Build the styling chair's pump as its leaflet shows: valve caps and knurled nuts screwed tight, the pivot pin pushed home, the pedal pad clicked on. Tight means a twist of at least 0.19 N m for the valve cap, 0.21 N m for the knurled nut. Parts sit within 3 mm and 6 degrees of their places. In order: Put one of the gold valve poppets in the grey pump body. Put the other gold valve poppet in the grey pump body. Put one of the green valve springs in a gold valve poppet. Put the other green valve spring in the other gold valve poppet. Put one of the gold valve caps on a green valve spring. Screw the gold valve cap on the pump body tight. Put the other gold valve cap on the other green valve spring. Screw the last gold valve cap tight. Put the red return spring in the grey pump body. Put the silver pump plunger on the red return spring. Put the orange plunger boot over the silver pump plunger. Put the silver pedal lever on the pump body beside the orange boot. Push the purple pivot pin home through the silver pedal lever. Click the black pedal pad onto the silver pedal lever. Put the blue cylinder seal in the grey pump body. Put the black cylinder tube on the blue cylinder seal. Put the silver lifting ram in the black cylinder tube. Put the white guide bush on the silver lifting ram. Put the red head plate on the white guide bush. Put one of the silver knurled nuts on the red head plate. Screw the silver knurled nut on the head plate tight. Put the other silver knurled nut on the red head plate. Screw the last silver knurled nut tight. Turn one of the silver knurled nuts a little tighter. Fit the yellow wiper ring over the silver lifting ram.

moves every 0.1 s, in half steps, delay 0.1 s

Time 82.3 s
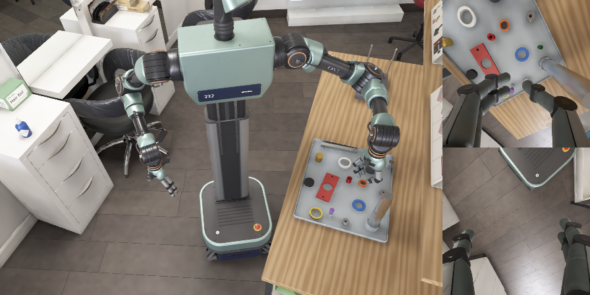C550 R415827472500600500583500445126t500425646i512574647m488574647e391732539 L619769434499600503554503416017t500518645i512483647m488483646e628717511

L541564501498506499500
L547574502497508501500
L551578499497508501500
L548578493497508498500
L545578482497510498500
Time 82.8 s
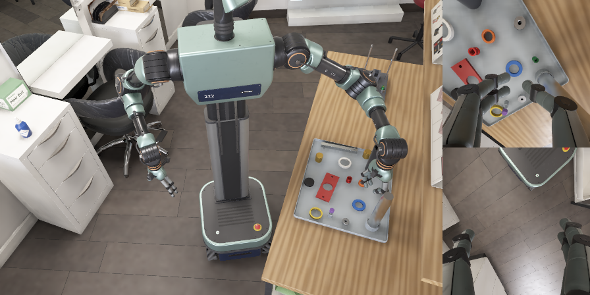C550 R415827472500600500583500445126t500425646i512574647m488574647e391732539 L631788434499600502548502412017t500518645i512483647m488483646e623724512

L539572472497510498500
L532564465499508497500
L520550465499506497500
L511532472
L506514485497502498500
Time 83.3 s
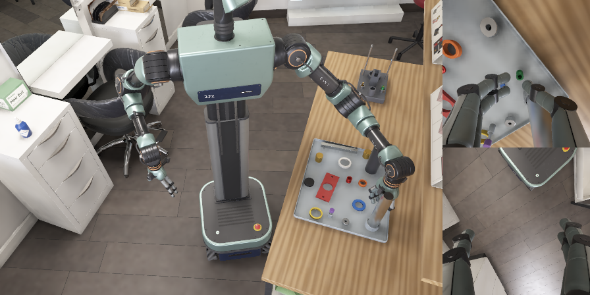C550 R415827472500600500583500445126t500425646i512574647m488574647e391732539 L640805426499600501541501409017t500518645i512483647m488483646e613737501

hold
hold
hold
L500514500501500498500
L498530499
